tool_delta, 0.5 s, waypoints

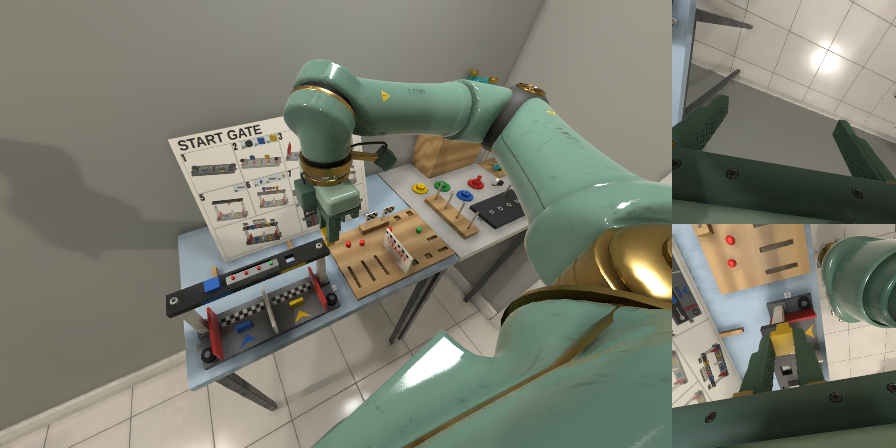R -12 327 281, 1 100 0, 43 0 -90, 21. L -498 280 36, 0 100 0, -81 0 -58, 110. Base. Camera 530, 0 74 67, 100 0 0

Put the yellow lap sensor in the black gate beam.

R424486509500499500479 L500500500500500500500 B500500500
